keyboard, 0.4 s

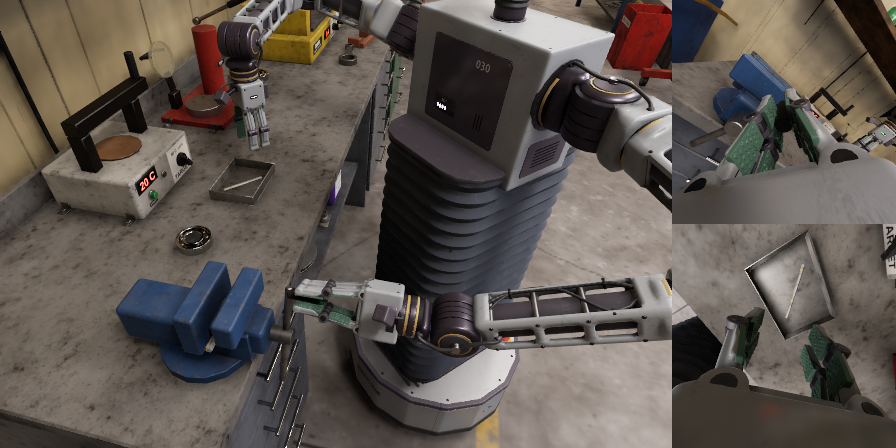R -204 544 961, 1 100 0, -55 0 84, 60. L -40 541 446, -97 -1 22, 12 -86 49, 14. Camera 685, 0 66 76, 100 -1 0

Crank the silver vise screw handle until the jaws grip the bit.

L> d6 f76 w35 x14
